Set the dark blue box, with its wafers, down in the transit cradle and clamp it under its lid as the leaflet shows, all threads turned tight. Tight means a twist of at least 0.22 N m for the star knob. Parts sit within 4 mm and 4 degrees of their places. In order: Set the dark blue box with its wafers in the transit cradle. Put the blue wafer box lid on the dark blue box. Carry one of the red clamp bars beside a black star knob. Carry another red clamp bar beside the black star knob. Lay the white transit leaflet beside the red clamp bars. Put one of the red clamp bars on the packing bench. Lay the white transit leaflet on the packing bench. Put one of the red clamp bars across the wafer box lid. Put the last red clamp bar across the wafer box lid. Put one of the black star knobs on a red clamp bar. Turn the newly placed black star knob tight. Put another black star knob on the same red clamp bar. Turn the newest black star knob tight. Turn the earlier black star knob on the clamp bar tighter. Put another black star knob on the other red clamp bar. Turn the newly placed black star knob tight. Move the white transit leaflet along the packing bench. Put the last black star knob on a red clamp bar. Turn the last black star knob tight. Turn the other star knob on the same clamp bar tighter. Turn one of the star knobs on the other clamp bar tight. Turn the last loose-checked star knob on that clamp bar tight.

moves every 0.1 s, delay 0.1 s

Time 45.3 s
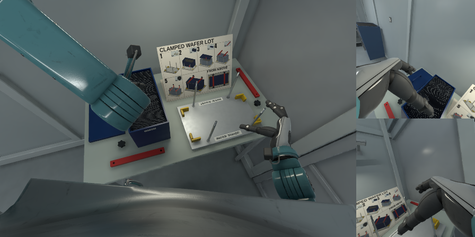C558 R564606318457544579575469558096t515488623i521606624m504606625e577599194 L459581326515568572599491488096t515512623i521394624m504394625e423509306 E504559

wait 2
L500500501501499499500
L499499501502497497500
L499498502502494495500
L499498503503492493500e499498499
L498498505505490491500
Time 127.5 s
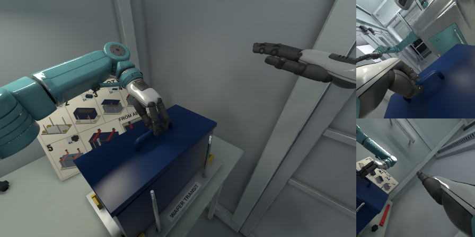C536 R555538333457577548448436556029t556604574i527643597m505653602e633539245 L484566328521595476424532557007t515465624i522445626m504443625e426536295 E500536

hold
L500501501
L500504501500499500500
L500505501
L499505500
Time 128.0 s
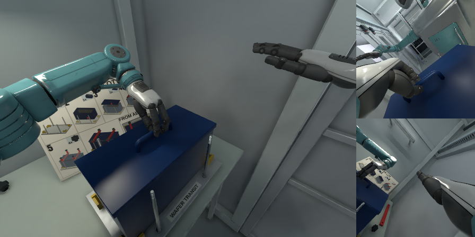C536 R555538333457577548448436556029t556604574i527643597m505653602e633539245 L484568328522595476424532557007t515465624i522445626m504443625e425537295 E500536

L500506500
L500506500
L500506500
L500505499
hold
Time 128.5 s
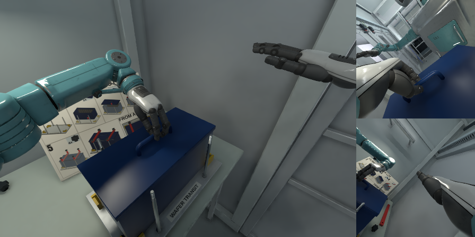C536 R555538333457577548448436556029t556604574i527643597m505653602e633539245 L484571328522595476424532557006t515465624i522445626m504443625e425539295 E500536

hold
L500501500
Lm501503498
L500501500t501493498i499505498m501502499
L500501500t500498500i500502500m500501500
Lt500501500i500499500m499499500
Lt500502500i500498500m499498500
Lt500502500i500498500m500497500
Lt500503500i500497500m500497500
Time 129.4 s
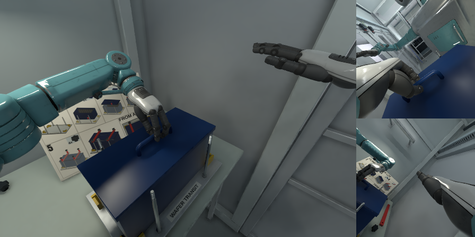C536 R555538333457577548448436556029t556604574i527643597m505653602e633539245 L484572328521595476424532557008t515466624i522444626m504442625e425539295 E500536

Lt500506500i500493500m500494500
Lt500506500i500491499m500494500
hold
Li499496500
L500499500t500502500i499498500m500498500
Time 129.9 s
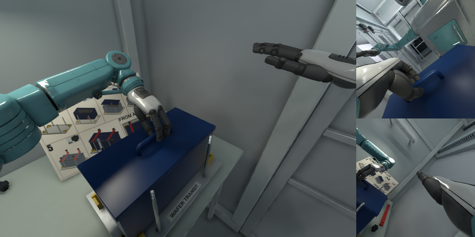C536 R555538333457577548448436556029t556604574i527643597m505653602e633539245 L484572328522595476424532557023t515472624i522434625m504434625e425539295 E500536

L500494500t500505500i499495500m500494500
L500488500t500505500
L499482501i500496500
L498479501
L498481502e504487500
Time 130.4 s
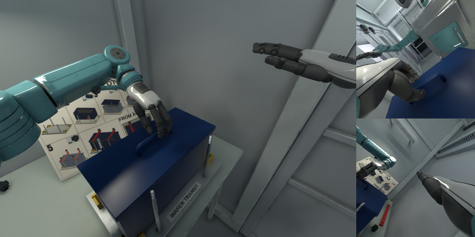C536 R555538333457577548448436556029t556604574i527643597m505653602e633539245 L483566328522595476424532557034t515477624i521429625m504428625e426536295 E500536

L498484502
L499491502
R500500500
hold
hold
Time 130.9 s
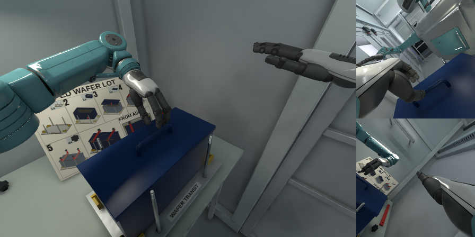C536 R555538333457577548448436556029t556604574i527643597m505653602e633539245 L483560329522595476424532557034t515477624i521429625m504428625e427533295 E500536

Rt503498501i500499501m500499501
Rt518481512i496491510m499482514
Rt521453530i492479519m499429521
Rt500424544i490470522m501398490
Rt458409540i493471517m502415460
Rt446427522m503459456
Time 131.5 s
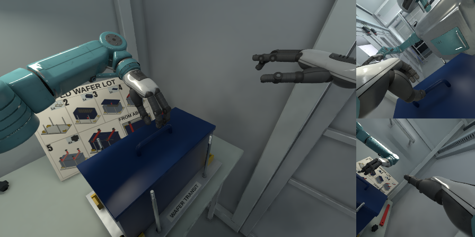C536 R555538333457577548448436556028t572548611i518619618m503565613e633539245 L483560329522595476424532557034t515477624i521429625m504428625e427533295 E500536

Rt454457505
Rt476480497m500498493
Rm500499494
Rt495495498
hold
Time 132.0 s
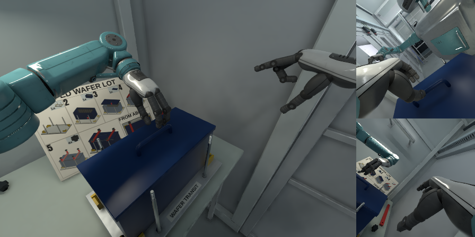C536 R555538333457577548448436556070t518490623i516606623m506543577e633539245 L483560329522595476424532557034t515477624i521429625m504428625e427533295 E500536

Rt499499500
R500498501t499510502i499490502 L499498500
R500493504499500500500t500516502i499485502 L497491497500499499500
R500490507497501501500t500516501i500483501 L493485494500498499500
R501495509493503503500t500512500i500487500 L486484488500494498500
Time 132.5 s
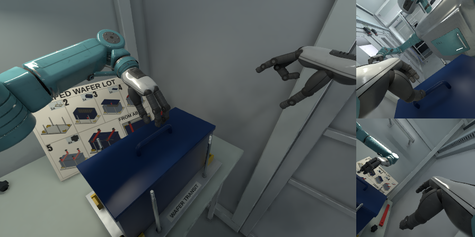C536 R555536334457577547448436557055t515499625i515594625m506543574e632539246 L482558328522595476424532556034t515477624i521429625m504428625e426532294 E500536

R504504509489505504500t500511500i500488500 L479485482500489496500e447505485
R507512508486507504500t500503500i500498500 L472485478500485494500e437512477
R509516506485507504500t500511500i500491500m500500499 L468484475500483494500e437515469
R512521504485507505500t500502500i500497500m500501500 L465483471499483494500
R514525502485507505500t500503500i500495500 L462482469499483493500
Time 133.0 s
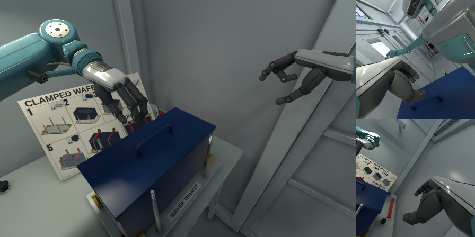C536 R559542338455583532460450577032t515514625i515579625m506543573e631539250 L468549316535592485415539535034t515477624i521429625m504428625e394537280 E500536

R513525501487506504500t500502500m500500501 L460482468499482493500
R510522500490505503500t501509499i501489499m500500499 L459482468499482493500
R509521499491505502500t500501500i500499500m500500501 L460483469499483494500
R508518499492504502500t500504500i500496500m501500500 L462485470498483494500
R505511500t499498500i499505500m500500501 L465487473498484494500
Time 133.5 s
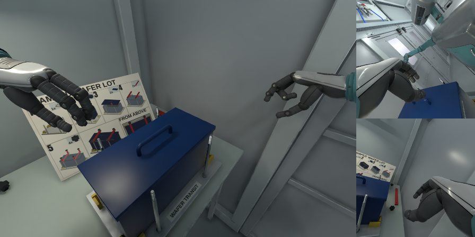C536 R564553338453586520470463588026t516518624i516574625m506544574e632540248 L450541302548588497413548509034t515477624i521429625m504428625e374539257 E500536

L468488476499484494500
R500500500500500500500 L473491481500485495500
Rt500499500 L479494485500488495500
L484498490499491496500
L488501494499494498500
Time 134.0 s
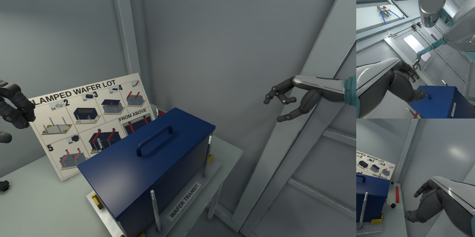C536 R565555338452586519471465589029t515516624i515577625m506544574e632541248 L436535291556582510419557486034t515477624i521429625m504428625e365539228 E500536

L494502497
hold
L500500500
hold
B499500501
B495503506
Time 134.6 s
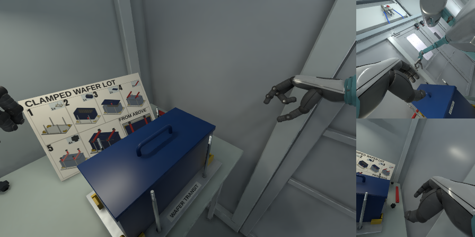C536 R565555338452586519471465589029t515516624i515577625m506544574e632541247 L433536290556582511420557482034t515477624i521429625m504428625e365539222 E500536

B488508516
R499499499 B479513528
B470518539
B462522548
B456525555
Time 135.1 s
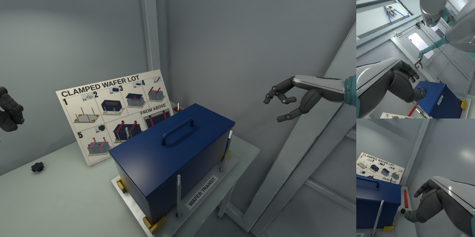C536 R565555338452586519471465589029t515516624i515577625m506544574e634541247 L433536290556582511420557482034t515477624i521429625m504428625e366539227 E500536

B451528562
B447530568
B443531572
B441532574
B441532575
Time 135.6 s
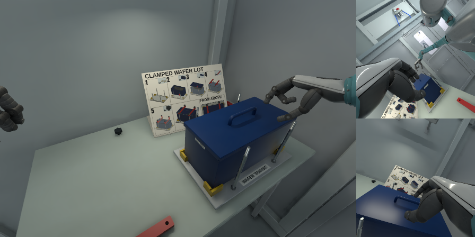C536 R565555338452586518471465589029t515516624i515577625m506544574e632541247 L433536290556582511420557482034t515477624i521429625m504428625e365539222 E500536

B442532574
B444531572
B447529567
B452526561
B458524553
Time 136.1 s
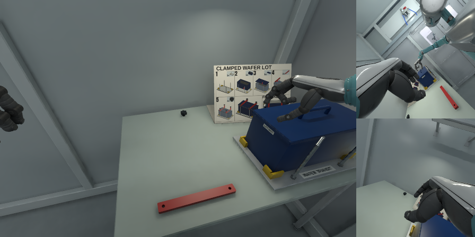C536 R565555338452586519471465589029t515516624i515577625m506544574e635541247 L433536290556582512420557482034t515477624i521429625m504428625e367539228 E500536

B465520545
B473516536
B481512526
B489507514
hold
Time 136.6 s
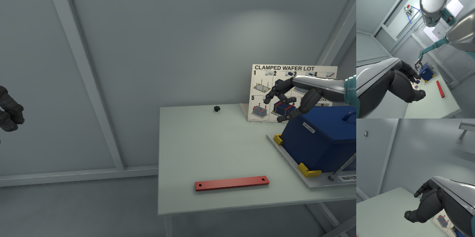C536 R565555338453586519471465589029t515516624i515577625m506544574e632541248 L433536290556582512420557482034t515477624i521429625m504428625e365539223 E500536

hold
hold
hold
hold
hold
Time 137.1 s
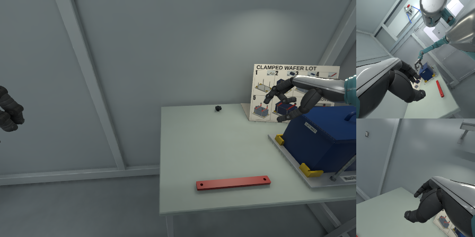C536 R565555338452586519471465589029t515516624i515577625m506544574e632541248 L433536290556582511420557482034t515477624i521429625m504428625e365539222 E500536

hold
R502510497496502501500
R505521495493504502500
R508529494491505503500
R508532493489505504500
R509539493487506504500
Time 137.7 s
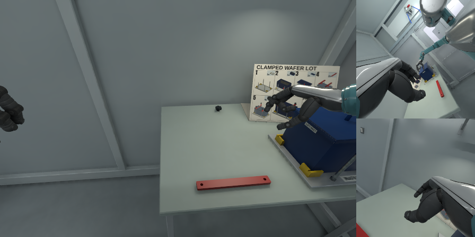C536 R567564335450586513478473594029t515516624i515577625m506544574e633542245 L433536290556582511420557482034t515477624i521429625m504428625e365539222 E500536

R511546493486506504500
R510550493486506505500
R508551492488506504500
R506550491490505503500
R504548490493504502500
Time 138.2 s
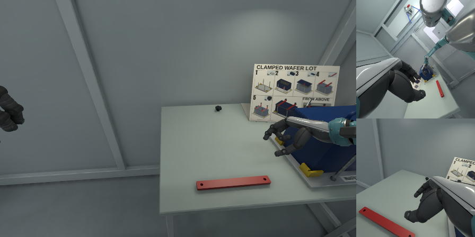C536 R571586331445583499488493599029t515516624i515577625m506544574e633546243 L433536290556582511420557482034t515477624i521429625m504428625e365539222 E500536

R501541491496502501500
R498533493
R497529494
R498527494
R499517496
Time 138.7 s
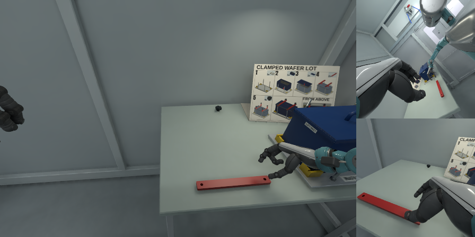C536 R572608327443582495492500600029t515516624i515577625m506544574e633550243 L433536290556582511420557482034t515477624i521429625m504428625e365539222 E500536

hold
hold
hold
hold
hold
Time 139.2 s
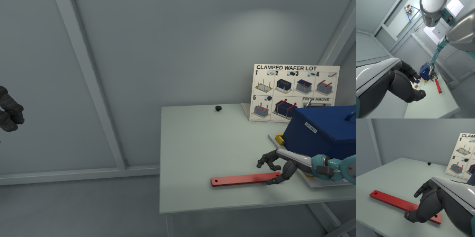C536 R571611326443582495492500600029t515516624i515577625m506544574e633551243 L433536290556582511420557482034t515477624i521429625m504428625e365539222 E500536

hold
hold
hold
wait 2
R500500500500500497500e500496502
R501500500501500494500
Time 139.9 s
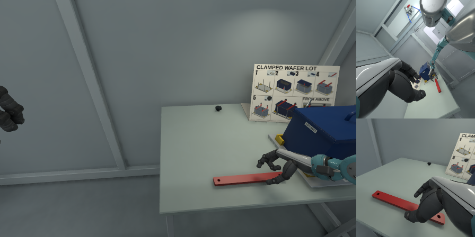C536 R571611326444582495492500600029t515516624i515577625m506544574e633551243 L433536290556582511420557482034t515477624i521429625m504428625e365539222 E500536

R504499502501499491500
R509501503501499488500
R514503505501499486500
R519505506501500485500
R523508506501500486500
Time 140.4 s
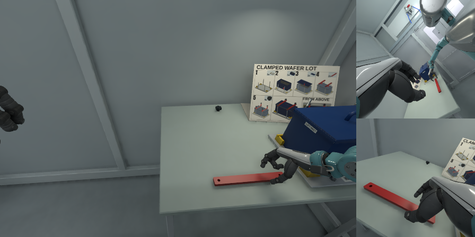C536 R578613328464593496490500600029t515516624i515577625m506544574e633549245 L433536290556582511420557482034t515477624i521429625m504428625e365539222 E500536

R524512506501500488500
R520516505501500493500
R513518504
R507516503
R503512501
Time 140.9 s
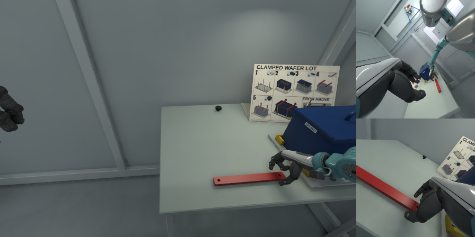C536 R587621331474597498490500600029t515516624i515577625m506544574e632551246 L433536290556582511420557482034t515477624i521429625m504428625e365539222 E500536

R501506500
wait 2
Rt500503500i500498500
Rt500505500i500496500
Rt500505500i500496500
Rt500504500i500496500
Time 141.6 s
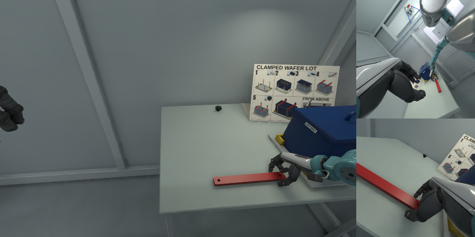C536 R587622331474597498490500600024t515520624i515575625m506544574e632551246 L433536290556582511420557482034t515477624i521429625m504428625e365539222 E500536

Rt500504500i500496500
Rt500504500i500496500
Rt500504500i500496500
Rt500504500i500496500
Rt500504500i500496500
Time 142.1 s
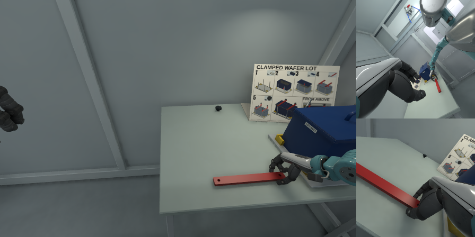C536 R587622331474597498490500600017t515525624i515570625m506544574e632551246 L433536290556582511420557482034t515477624i521429625m504428625e365539222 E500536

Rt500504500i500496500
Rt500504500i500501500
Rt500501500i500499500
Rt500508498i501491498m500500498
Rt501515495i502483495m500500497
Rt502520493i503479493m500500497
Rm500500497
R500500500m500500497
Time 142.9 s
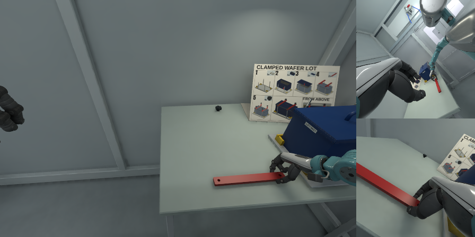C536 R587622331474597498490500600010t516530624i516567625m506544571e632551246 L433536290556582511420557482034t515477624i521429625m504428625e365539222 E500536

Rm500500497
Rm500500497
R500499500
R499495500500500499500m500500497
R499490500500500498500
R499485500500500497500m500500497
R498483500500499497500
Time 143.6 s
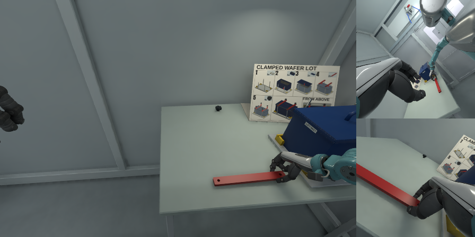C536 R587620331475597498490500600011t516530624i516567625m506544566e632551246 L433536290556582511420557482034t515477624i521429625m504428625e365539222 E500536

R497480500500499496500
R496476500500500495500m500501498
R494471500500500495500
R492468499501500494500
R488466498501500493500
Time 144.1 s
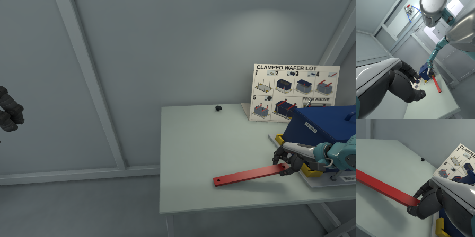C536 R586609331483599498490500599011t516530624i516567625m506545563e632548245 L433536290556582511420557482034t515477624i521429625m504428625e365539222 E500536

R485464499500500492500e498490509
R482463499500500492500e496489514
R480464498500500492500
R477466498500500492500
R475467498501499492500
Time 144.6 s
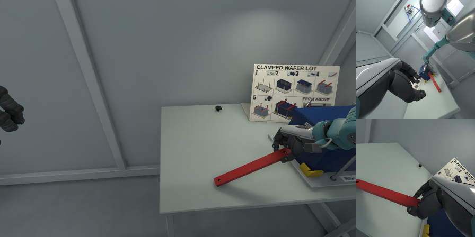C536 R578591330497600500490500600011t516530624i516567625m506545562e631543251 L433536290556582511420557482034t515477624i521429625m504428625e365539222 E500536

R473469498501499492500
R472470498500500492500
R470472498500500492500
R468474497501500492500e477484532
R466475497501500493500e473481532
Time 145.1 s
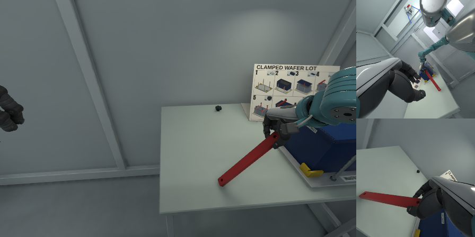C536 R564575328512599501490500599011t516530624i516567625m506545562e623538265 L433536290556582511420557482034t515477624i521429625m504428625e365539222 E500536

R465476497500500493500e469480532
R466479497500500493500e468481529
R466482497501500493500e468483526
R468485497501500493500e467483523
R470487497500500494500e468480518
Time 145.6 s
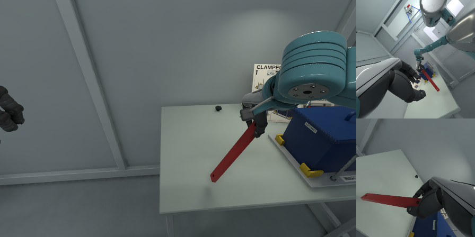C536 R545562326527596503490500599011t516530624i516567625m506545562e603527283 L433536290556582511420557482034t515477624i521429625m504428625e365539222 E500536

R474489498500500495500e472475511
R478491498501500496500e476475506
R482493498501500497500e481481504
R485495499500500498500e483487504
R487496499500500498500e484487502
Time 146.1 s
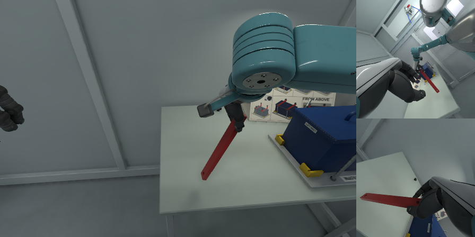C536 R534558325535594504490500600011t516530624i516567625m506545562e591516287 L433536290556582511420557482034t515477624i521429625m504428625e365539222 E500536

R489496499500499498500e488487500
R494497499
R498499500500500500500
R500499500
hold
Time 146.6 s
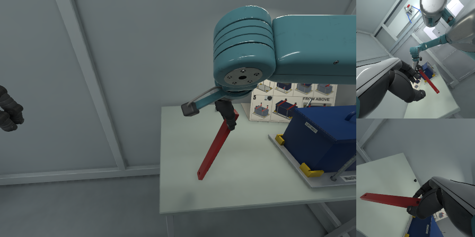C536 R530556325537593504490500599011t516530624i516567625m506545562e587513287 L433536290556582511420557482034t515477624i521429625m504428625e365539222 E500536

hold
Lt500504501i500495501m500504498
Lt500514502i498484502m501516487
Lt500524501i496473500m502528467
Lt501527499i495473498m502523459
